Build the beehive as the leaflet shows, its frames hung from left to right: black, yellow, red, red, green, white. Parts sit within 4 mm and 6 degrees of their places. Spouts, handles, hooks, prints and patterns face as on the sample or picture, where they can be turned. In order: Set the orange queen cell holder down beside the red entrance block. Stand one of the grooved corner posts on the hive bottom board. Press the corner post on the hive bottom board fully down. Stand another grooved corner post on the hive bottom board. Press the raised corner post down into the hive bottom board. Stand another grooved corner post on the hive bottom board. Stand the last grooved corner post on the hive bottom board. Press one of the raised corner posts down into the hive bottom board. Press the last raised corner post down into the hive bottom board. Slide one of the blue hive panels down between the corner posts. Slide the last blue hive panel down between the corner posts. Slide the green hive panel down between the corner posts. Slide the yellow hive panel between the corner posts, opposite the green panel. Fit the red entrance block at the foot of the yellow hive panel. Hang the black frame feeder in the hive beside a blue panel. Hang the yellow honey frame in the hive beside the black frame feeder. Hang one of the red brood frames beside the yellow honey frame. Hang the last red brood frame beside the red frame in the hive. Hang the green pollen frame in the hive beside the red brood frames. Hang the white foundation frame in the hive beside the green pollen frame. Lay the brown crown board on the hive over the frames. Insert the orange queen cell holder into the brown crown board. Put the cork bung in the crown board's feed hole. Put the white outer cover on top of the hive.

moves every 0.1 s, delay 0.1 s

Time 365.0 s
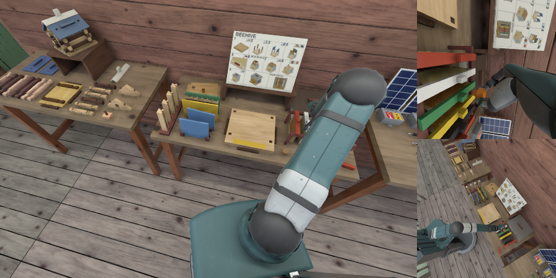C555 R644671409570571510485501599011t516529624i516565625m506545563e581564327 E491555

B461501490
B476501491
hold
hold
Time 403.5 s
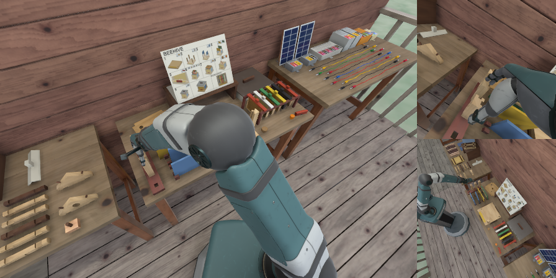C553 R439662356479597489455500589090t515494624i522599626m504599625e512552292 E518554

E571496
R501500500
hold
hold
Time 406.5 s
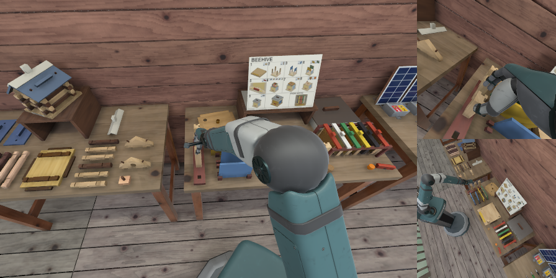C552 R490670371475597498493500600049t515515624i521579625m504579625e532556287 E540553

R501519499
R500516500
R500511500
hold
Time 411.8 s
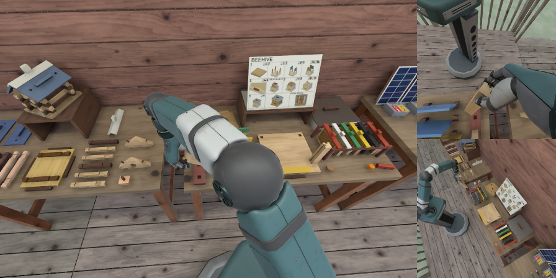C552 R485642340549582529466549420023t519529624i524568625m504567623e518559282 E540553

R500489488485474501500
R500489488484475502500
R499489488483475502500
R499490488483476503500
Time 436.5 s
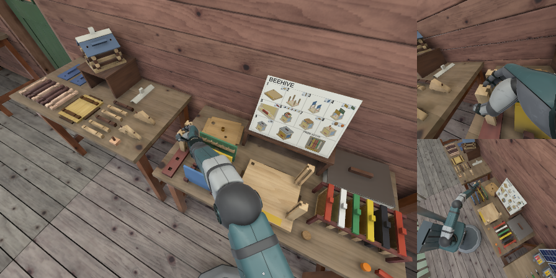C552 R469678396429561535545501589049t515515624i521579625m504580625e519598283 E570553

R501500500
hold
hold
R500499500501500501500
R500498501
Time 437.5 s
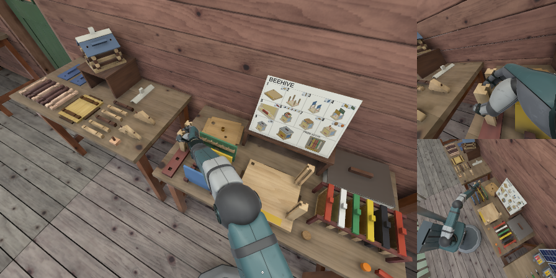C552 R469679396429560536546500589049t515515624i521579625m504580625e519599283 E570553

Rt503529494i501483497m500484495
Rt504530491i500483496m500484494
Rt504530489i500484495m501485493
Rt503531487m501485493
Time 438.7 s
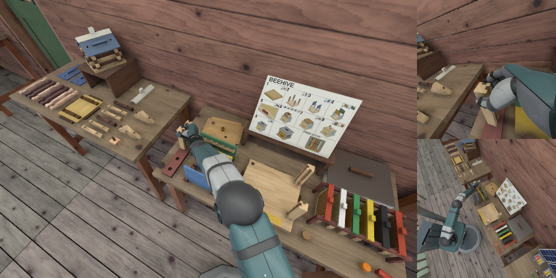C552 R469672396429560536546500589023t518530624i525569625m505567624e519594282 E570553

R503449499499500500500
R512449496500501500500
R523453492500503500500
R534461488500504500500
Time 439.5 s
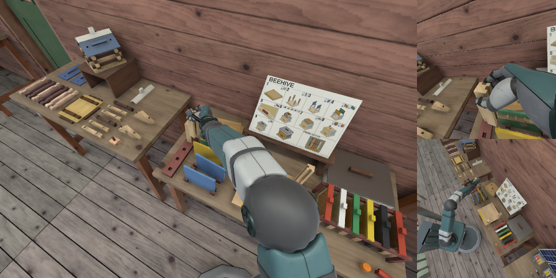C552 R487638390432560542553501585023t518530624i525569625m505567624e529563270 E570553

R551486482500507499500
R549487482500507500500
R546488484499507500500
R537491488499505500500
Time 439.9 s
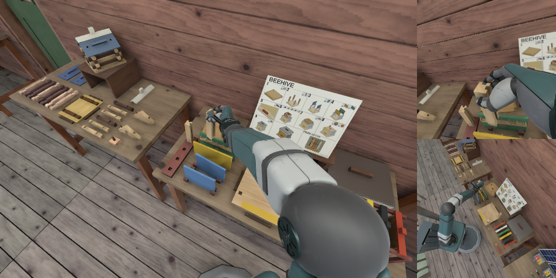C552 R508632383436560548561500580023t518530624i525569625m505567624e538553262 E570553

R526494492500504500500
R513497496
hold
hold
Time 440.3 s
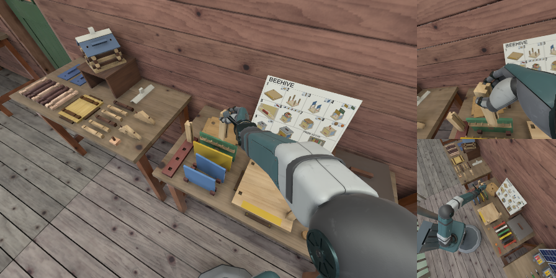C552 R520629380439560552565501576023t518530624i525569625m505567624e542549258 E570553

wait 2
B500500499
B500500492
B500500479
R502500499 B500500464
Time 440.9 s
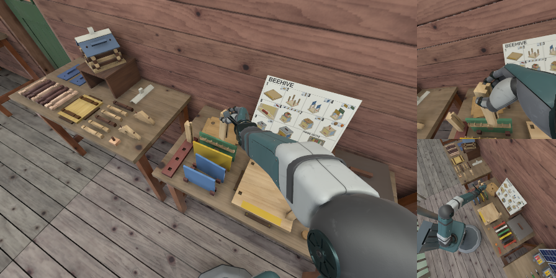C552 R520629380439560552565500576023t518530624i525569625m505567624e542549258 E570553

B500500450
R502499500500500500500 B500500439
B500500430
B499500425
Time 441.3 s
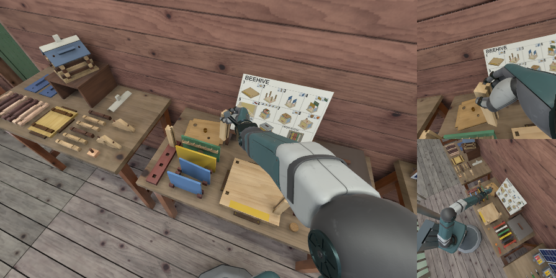C552 R520629380440560552566500576023t518530624i525569625m505567624e542548258 E570553

R501500499 B499500424
B499500426
B499500430
B499500439
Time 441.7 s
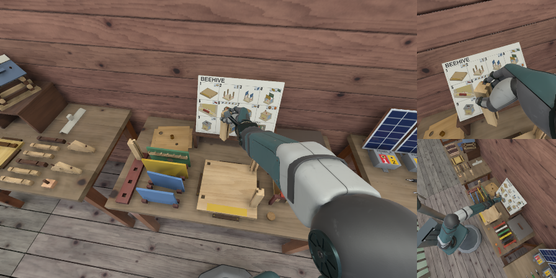C552 R520629380440560552566500575023t518530624i525569625m505567624e542548258 E570553

B499500450
R499499500 B499500464
B499500479
R499500500
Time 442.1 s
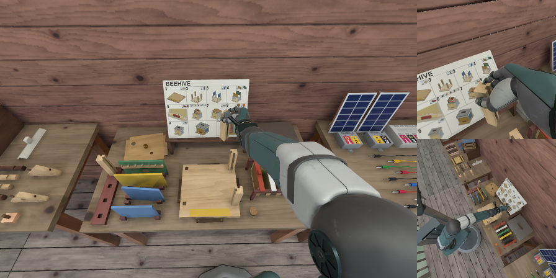C552 R520629380440560552566500576023t518530624i525569625m505567624e542548258 E570553

R499500499 B496500497
B490500496
B483500491
B477500485
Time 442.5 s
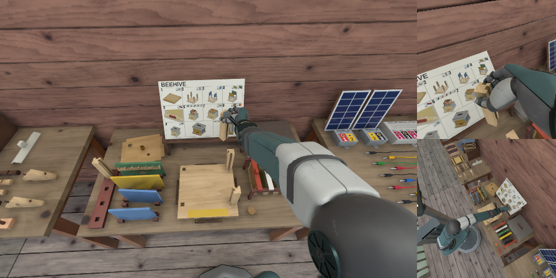C552 R520629380439560552565501576023t518530624i525569625m505567624e541548258 E570553

B471500479
R501500500 B466501475
B461501471
B456502470
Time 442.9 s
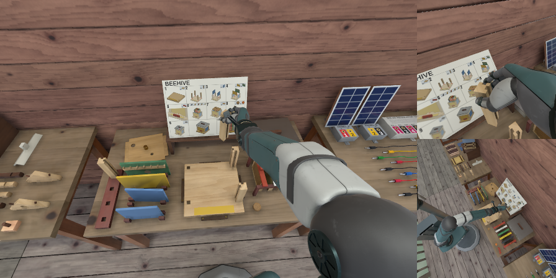C552 R520629380439560552565501576023t518530624i525569625m505567624e541548258 E570553

B450502468
B446503466
B441503465
R501499500 B438503464
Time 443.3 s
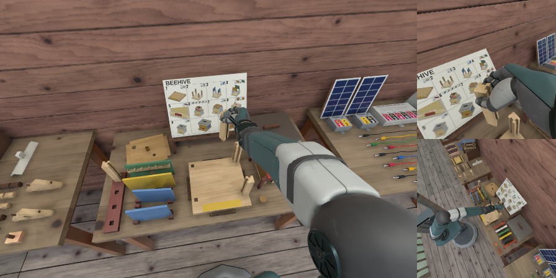C552 R520629380440560552565500576023t518530624i525569625m505567624e542549258 E570553

B434503465
B431504463
B428504462
B427504463
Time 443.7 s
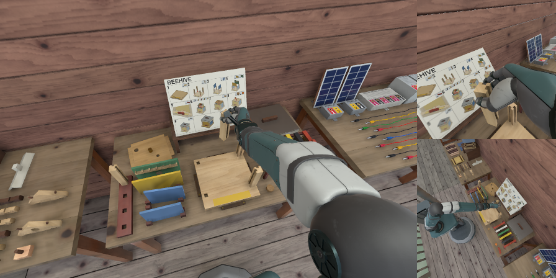C552 R520629380440560552565500576023t518530624i525569625m505567624e542548258 E570553

B425504464
B424504463
B423504463
B423504463
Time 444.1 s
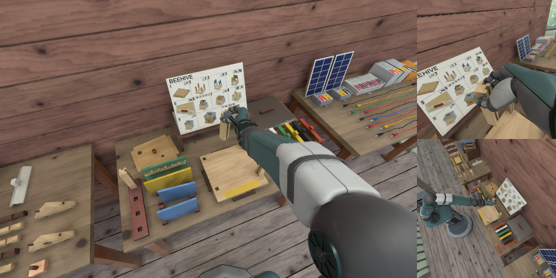C552 R520629380440560552566500576023t518530624i525569625m505567624e542548258 E570553

B424504463
B424504464
B425503465
B427503466
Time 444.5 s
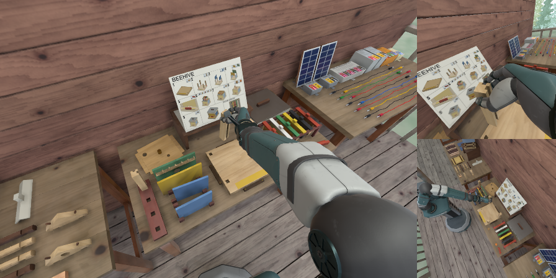C552 R520629380440560552566500576023t518530624i525569625m505567624e542548258 E570553

B430503465
B433503466
B436503469
B440502472
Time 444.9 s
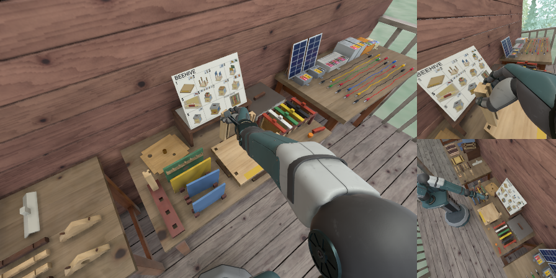C552 R520629380440560552566500576023t518530624i525569625m505567624e542548258 E570553

B443502474
R500500500 B447502476
B452502478
B457501482
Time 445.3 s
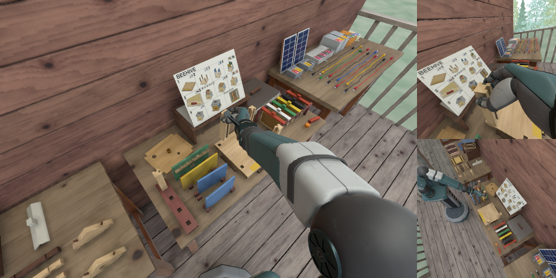C552 R520629380440560552566500576023t518530624i525569625m505567624e542548258 E570553

R500500500 B463501485
B468501487
B474500490
B480500495
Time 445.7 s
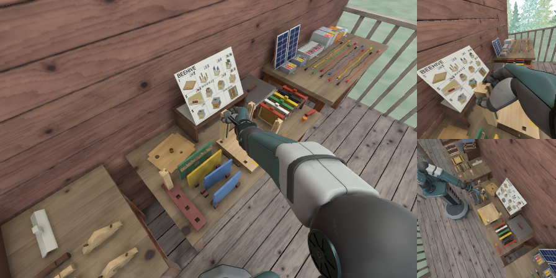C552 R520629380440560552565500576023t518530624i525569625m505567624e542548258 E570553

B486500496
B492500496
R501500500
hold
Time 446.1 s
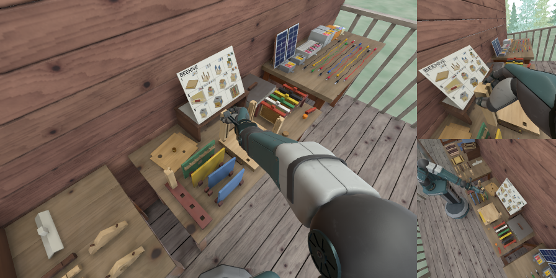C552 R520629380440560552565500576023t518530624i525569625m505567624e542548258 E570553

hold
hold
hold
hold
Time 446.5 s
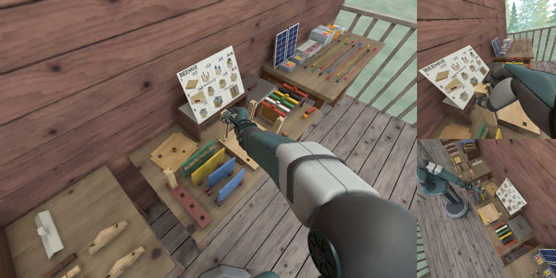C552 R520629380439560552565500576023t518530624i525569625m505567624e542549258 E570553

hold
hold
hold
R501508506
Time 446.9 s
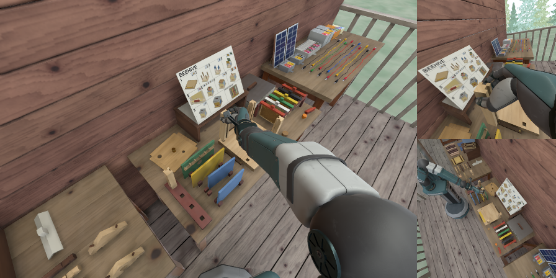C552 R520629380439560552565501576023t518530624i525569625m505567624e542549258 E570553

R502517513
R503529521500501500500
R504536527501501500500
R505541530
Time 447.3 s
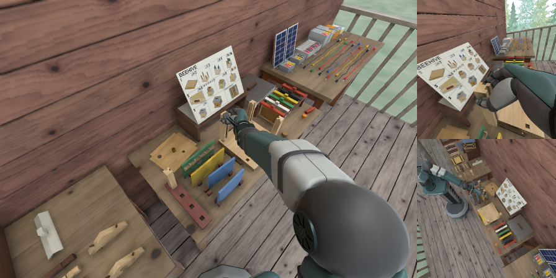C552 R520638386440561552566501575023t518530624i525569625m505567624e541554264 E570553

R506542531501501500500
R507542531501502500500
R507542531
R507541530
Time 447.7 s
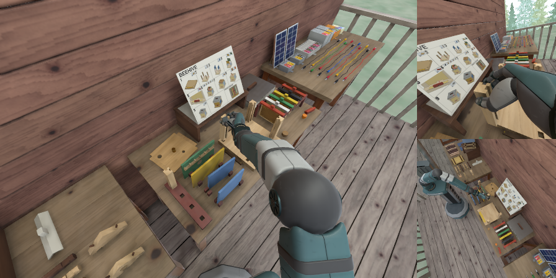C552 R522655399441560554567500574023t518530624i525569625m505567624e541571277 E570553

R506538527501501500500
R505530519
R504521511501501501500
R503510505
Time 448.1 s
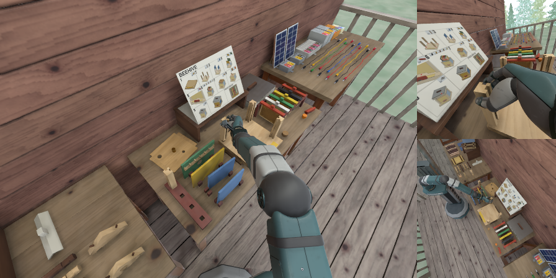C552 R524670409441560555568499574023t518530624i525569625m505567624e541589285 E570553

hold
R501499500
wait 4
R500501500
R500502501
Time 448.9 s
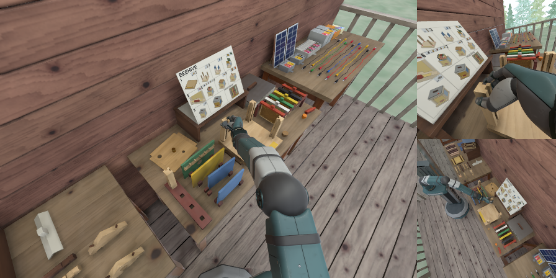C552 R524671410441559555568500573023t518530624i525569625m505567624e542593286 E570553

R500503501
R500504500
R500506499
R500507499
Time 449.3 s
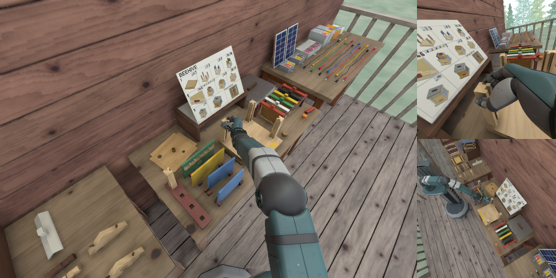C552 R524673410441559555568500573023t518530624i525569625m505567624e542594287 E570553

R500509499
R500511500500500499500
R500510500
hold
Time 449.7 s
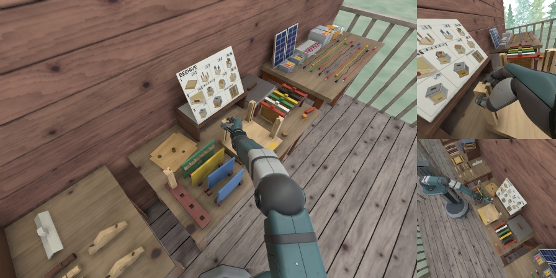C552 R524675411441559556568498573023t519530624i525569625m505567624e542596287 E570553

R500506499499500500500
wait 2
R500503499t500516495i499492498m500492497
R500501499t499500500i500499500m500499500
R500500499t500498500i500502500m500502500
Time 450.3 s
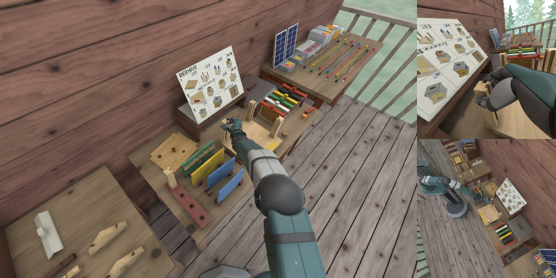C552 R524675411441559556568498573023t519530624i526569625m505567624e542597287 E570553

R500499499t500496500i500504500m500504500
R500491499t499488500i499510500m500512500
R500481500t498485500i497511500m500514501
R500474500t497489500i497505500m499507501
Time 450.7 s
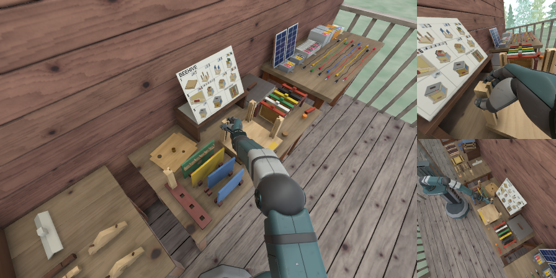C552 R524674410441559555568499573034t519524624i525574626m505572624e542595287 E570553

R499472498500499499500t498495500i497501500
R495473491498496494500
R489476483497492488500t499500500i499499500
R486483479496489485500
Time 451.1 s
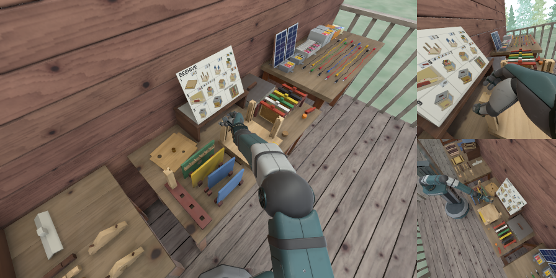C552 R523663409442561554566497575051t516514624i522580626m504579625e541586284 E570553

R486491478496489484500
R486496479496488484500
R485497479497488485500
R485496478497488485500
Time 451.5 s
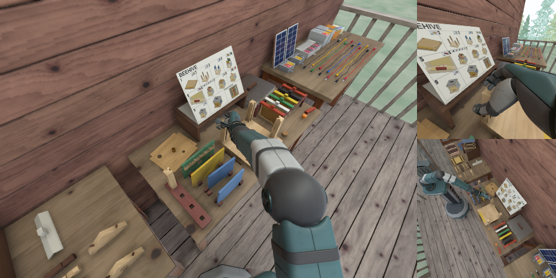C552 R518659399450576541552488585050t515514624i522579626m504579625e540575279 E570553

R485496478496488485500
R485496479496487486500
R485497479497487486500
R485497479497487486500
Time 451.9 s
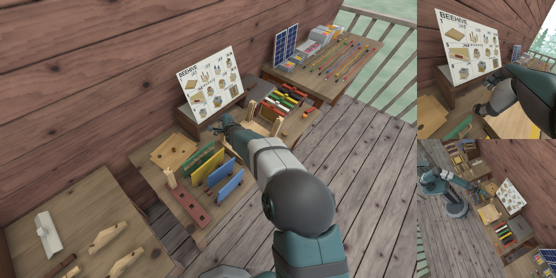C552 R513658390461587530533483593050t515514624i522579626m504579625e537568275 E570553

R485497479497487486500
R485497479497486487500
R485497478498486487500
R486497479498486487500
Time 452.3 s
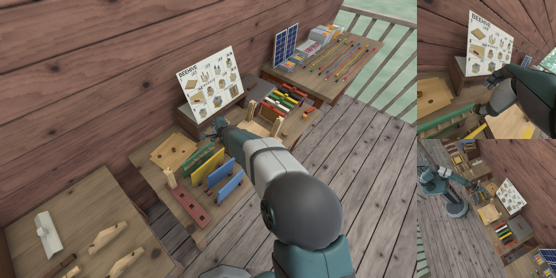C552 R508657381475595520510482598050t515514624i522579626m504579625e535563271 E570553

R486498479497486487500
R486498479497485487500
R486497479498485488500
R485497479498485488500
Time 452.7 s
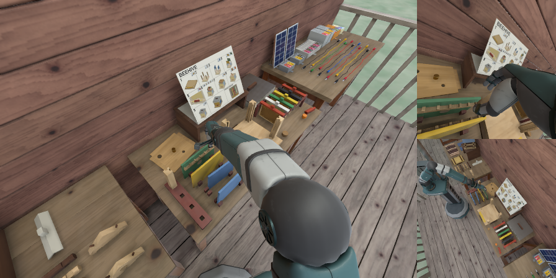C552 R503657372490599514486485598050t515514624i522579626m504579625e533558267 E570553

R486498479498485488500
R486498479499485489500
R486498479499485489500
R487497480498485489500
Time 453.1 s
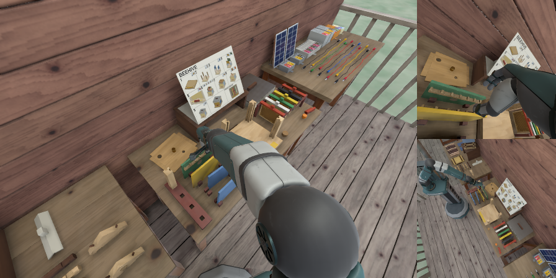C552 R498656363504599511463491593050t515514624i522579626m504579625e530555263 E570553

R487498481498486490500
R490499485499489492500
R493499489499492495500
R496499494500496497500
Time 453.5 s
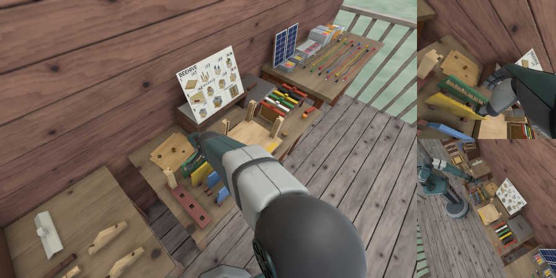C552 R494655355516598512445499583050t515514624i522579626m504579625e528552259 E570553

hold
R500500500500500500500
hold
R500500500 B499500501
B495500511
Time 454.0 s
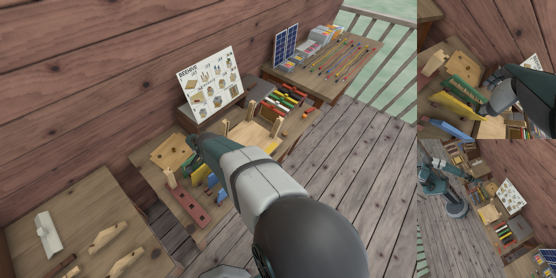C552 R493655354518598512442500581050t515514624i522579626m504579625e528552258 E570553

B488500529
R498500499 B480499546
R497500499 B477499552
B480499545
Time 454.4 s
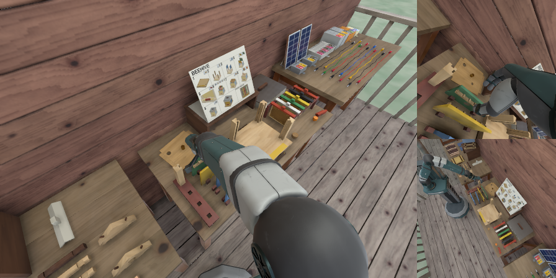C552 R492655354517598512442500581050t515514624i522579626m504579625e527552258 E570553

B488500528
hold
R502500500
hold
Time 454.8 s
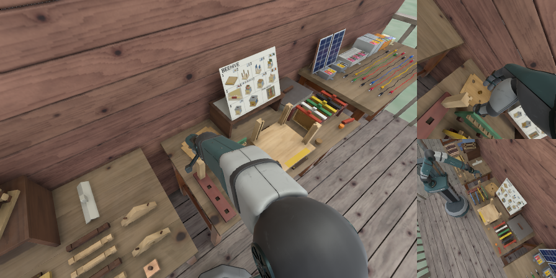C552 R493655354518598512442500581050t515514624i522579626m504579625e528552259 E570553

R500499500
hold
hold
hold
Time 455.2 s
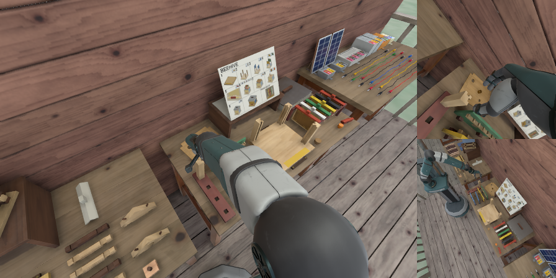C552 R493655354518598512442500581050t515514624i522579626m504579625e528552259 E570553

hold
R500511500
R500523500
R501535501500501500500
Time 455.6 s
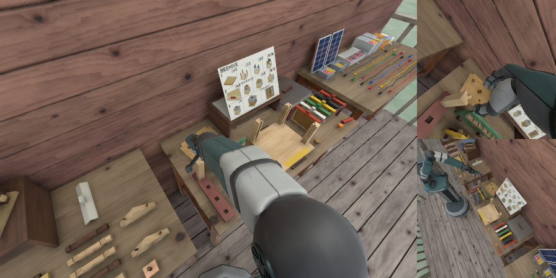C552 R493656354518598512442500581050t515514624i522579626m504579625e527552259 E570553

R500539501500501501500
R500536500
R500529499500500500500
R500523499
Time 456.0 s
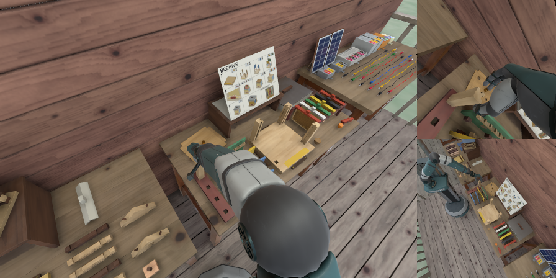C552 R493671354517598512443500582050t515514624i522579626m504579625e525559265 E570553

R500519499
R500511500
hold
hold
